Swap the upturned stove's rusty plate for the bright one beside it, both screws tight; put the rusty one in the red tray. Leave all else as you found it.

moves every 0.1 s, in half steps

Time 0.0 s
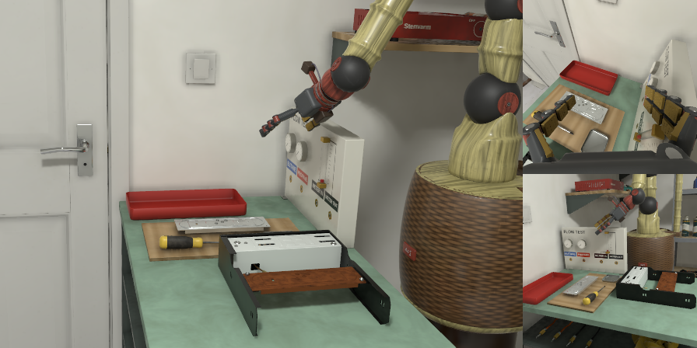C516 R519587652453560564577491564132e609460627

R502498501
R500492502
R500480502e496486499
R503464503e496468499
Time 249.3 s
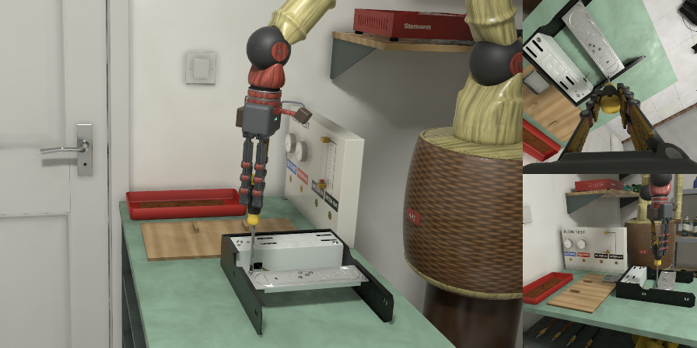C516 R504599556496600499461497408031e576463599

R503504503500622502500
R503504503500622502500
R503504503500622502500
R503504505499622502500
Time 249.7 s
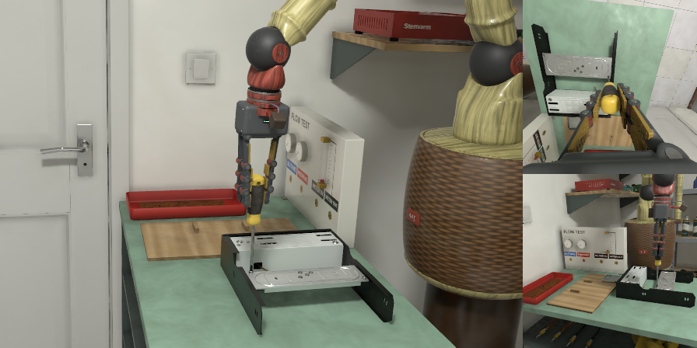C516 R504599555496600503408498461031e576464597

R503504505499622502500
R503506503500622502500
R501504504500620500500
R501504504500612502500
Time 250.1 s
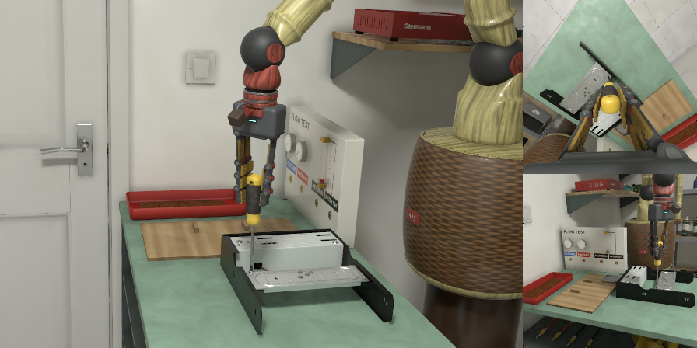C516 R503599556500600505416498554031e574465597

R503504503500574502500
R503504503500530502500
hold
hold
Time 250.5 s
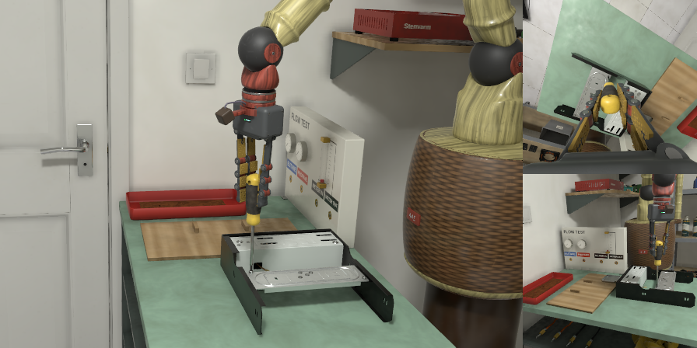C516 R503599556501600505430497571031e574466596

R503494505
R503484503500494502500
R503482503500452500500
R503486503500408500500
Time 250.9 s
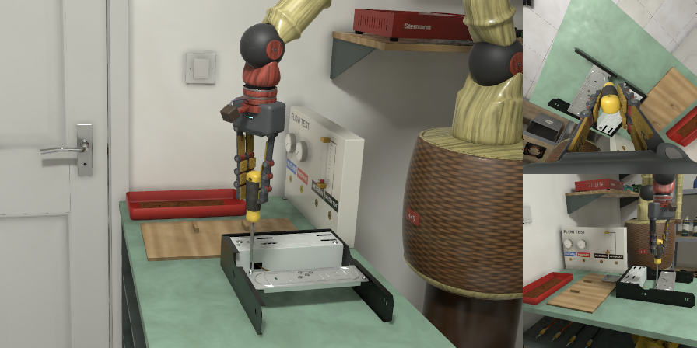C516 R503598556499600505415497553031e575464597

R505494503500386500500
R505496503500382500500
R503496503500380498500
R501496504500380498500
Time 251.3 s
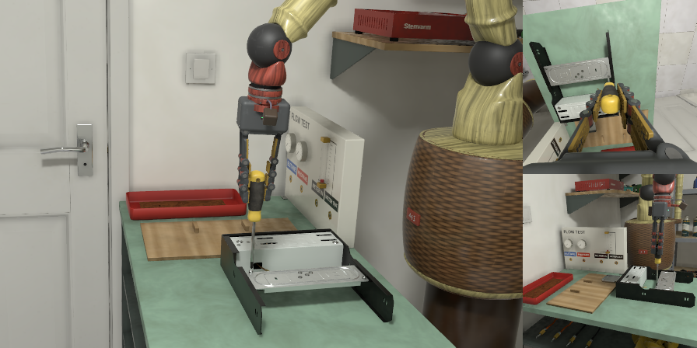C516 R504597556496600503405497470031e577463598

R501496504500382498500
R503496503500382500500
R501494504498380500500
R501494504498380500500
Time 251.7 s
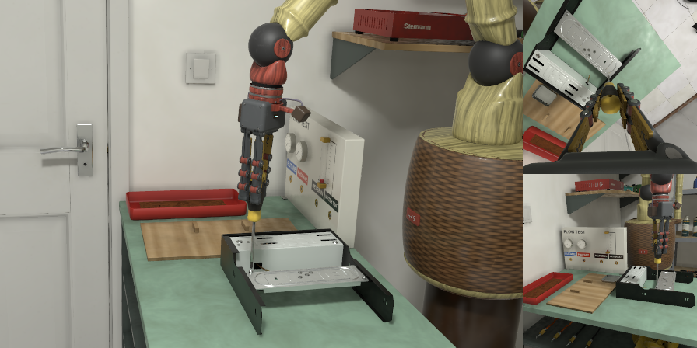C516 R504598556495600499452497412031e577461599

R501496504500380500500
R501498504500380500500
R501498504500380500500
R501496504500380500500
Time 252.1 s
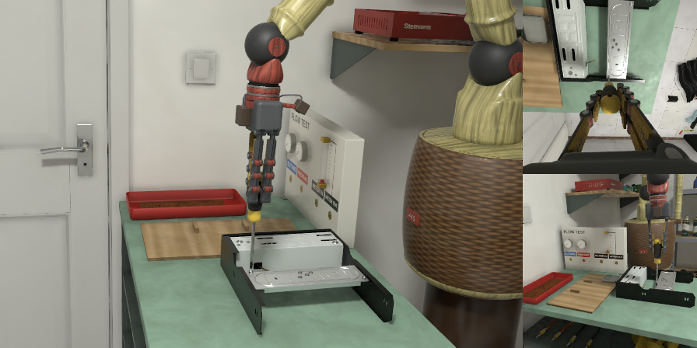C516 R504598556498600496536497407031e576462601

R500494502500382500500
R500494502500382500500
R501496504500380500500
R503498503500380500500
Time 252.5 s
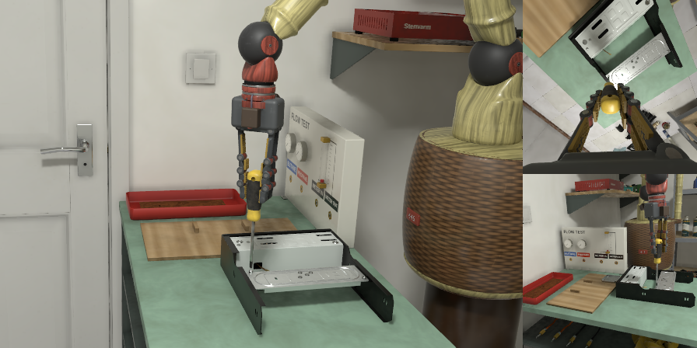C516 R504597556502600496598497478031e575463600

R503498503500380500500
R500496502500380500500
R500496502500380500500
R500498502500388500500
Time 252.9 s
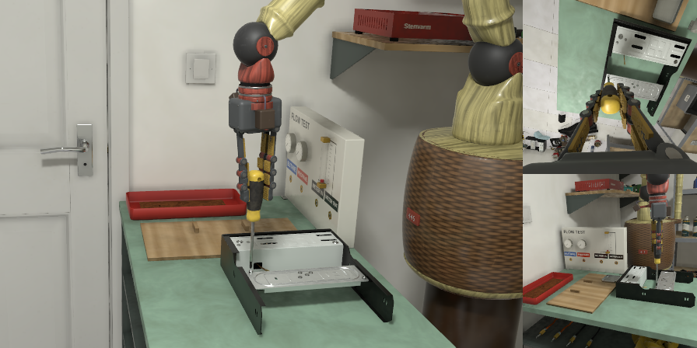C516 R503598556505600499580497560031e573464599

R503506503500430500500
R502514501498482500500
R503512503498544500500
R503506503500592502500
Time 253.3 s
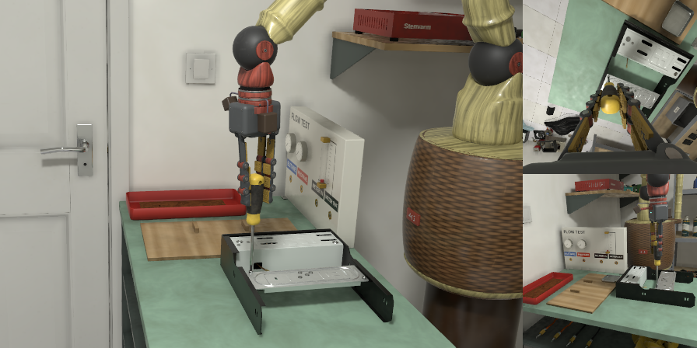C516 R503599556505600499581497559031e573465599

R503504503500616502500
R503504503500620500500
R501504504500620500500
R501504504500622500500
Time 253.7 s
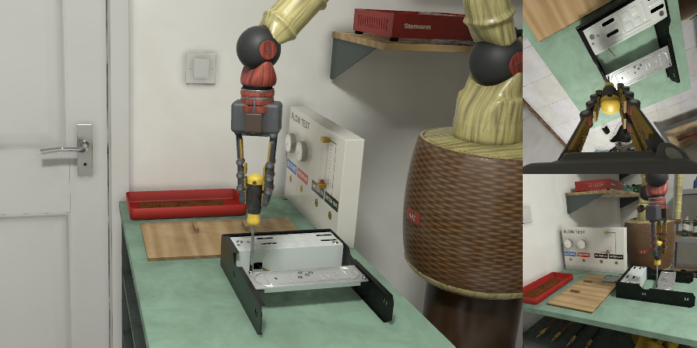C516 R503599556503600496599497488031e573464599

R503504505498622500500
R505504505499622502500
R505504503500622502500
R503504503500620500500
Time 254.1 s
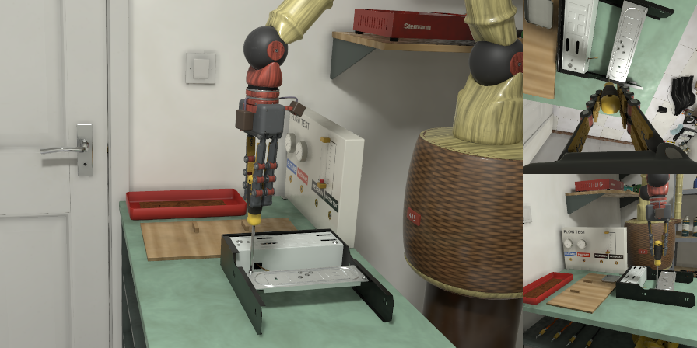C516 R504599556498600496554497416031e575463600

R503504503500620500500
R503504503500622500500
R503504503500622502500
R503504503499620502500
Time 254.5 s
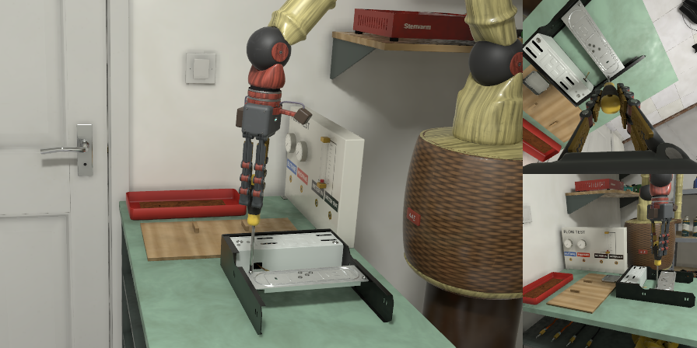C516 R504599556496600499460497408031e576463599

R503504503499620502500
R503504503498622500500
R501504504500622500500
R503504503500620500500
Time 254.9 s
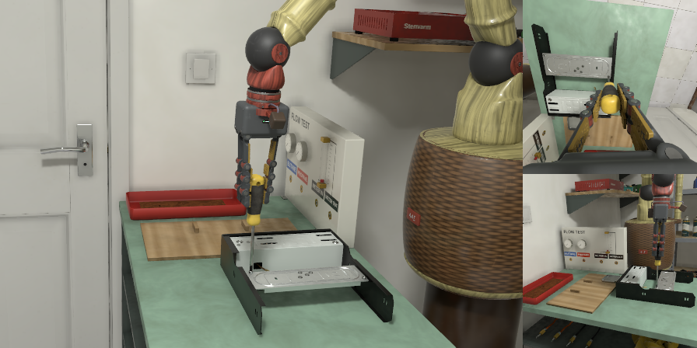C516 R503599556497600503404498471031e575464597

R503504503500620502500
R505504503500622502500
R503504503500622502500
R503504503500614502500
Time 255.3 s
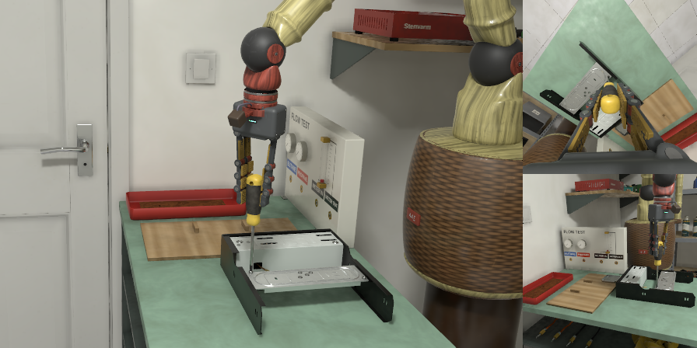C516 R503599556500600505416497554031e574465596

R503504503499572502500
R503504503499528502500
hold
R501504504500502500500
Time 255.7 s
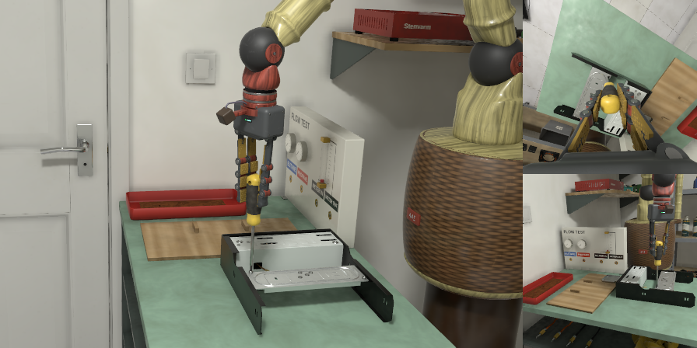C516 R504599556500600505430497571031e574465596

hold
hold
hold
R505494505
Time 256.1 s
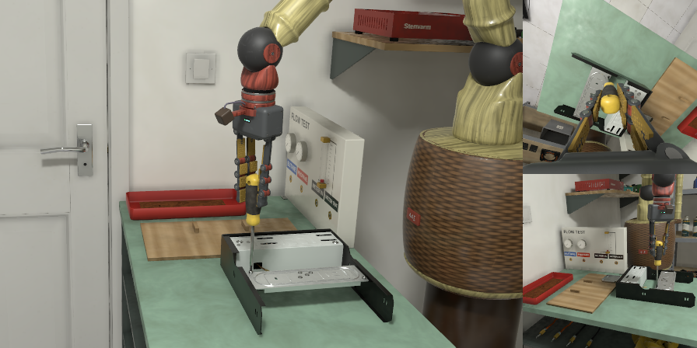C516 R503599556501600505430497571031e574466596

R503484503499492502500
R503482503500452500500
R503488503500408500500
R505496503500386500500
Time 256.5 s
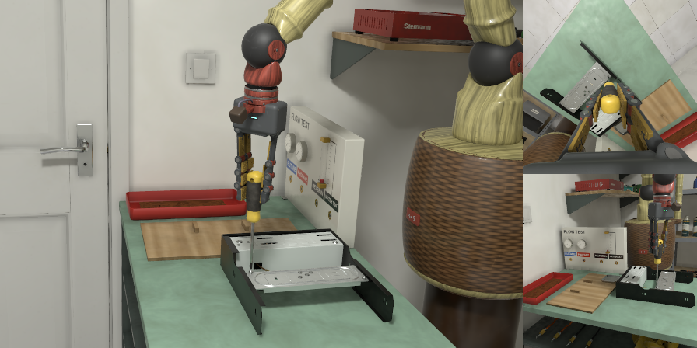C516 R503598556498600504406497534031e575464597

R503496503500382500500
R503494503500380500500
R503496503500380498500
R503496503500382498500
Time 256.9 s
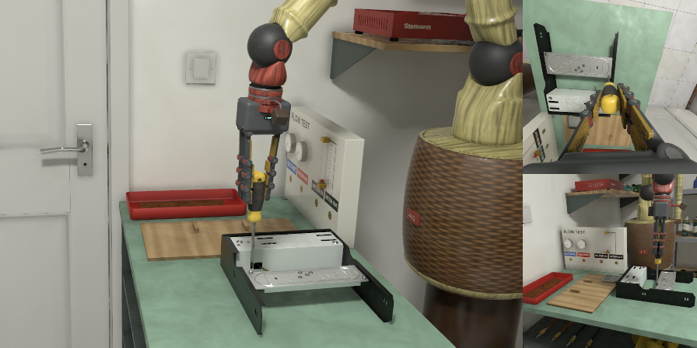C516 R504598556496600502409497460031e577462598

R501496504500382500500
R501494504500380500500
R501496504500380500500
R501496504500380500500
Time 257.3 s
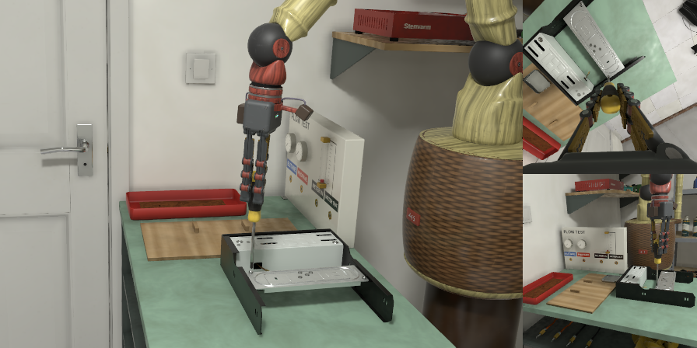C516 R504598556496600498482497402031e577461599

R501496504500380500500
R501496504500382500500
R501496504500380500500
R500496502500380498500
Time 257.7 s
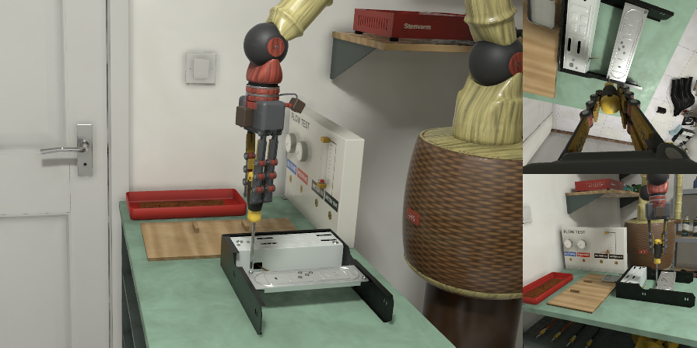C516 R504598556499600496564497423031e576462600

R500494502500380498500
R501496504500380500500
R503498503500380500500
R503496503500382500500
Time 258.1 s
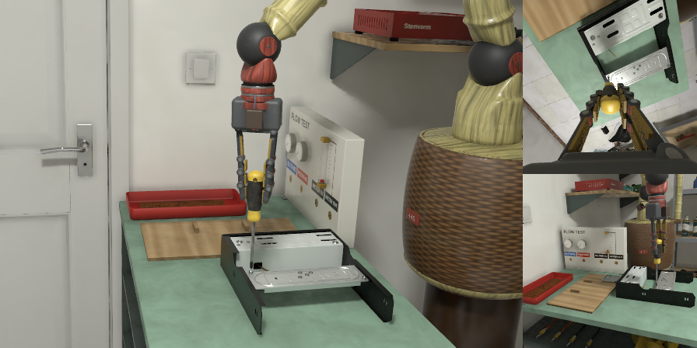C516 R504598556503600497600497500031e574463600

R500496502498382500500
R500496502498380500500
R500498502500388500500
R502506501500428500500
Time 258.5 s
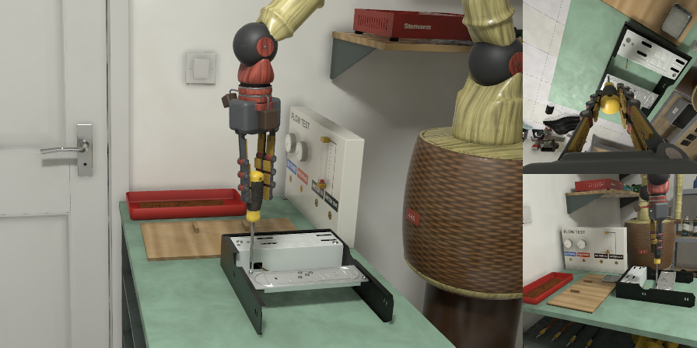C516 R503598556505600499574497567031e573464599

R502516501500480500500
R503512503500544500500
R503506505500594502500
R503506505499616502500
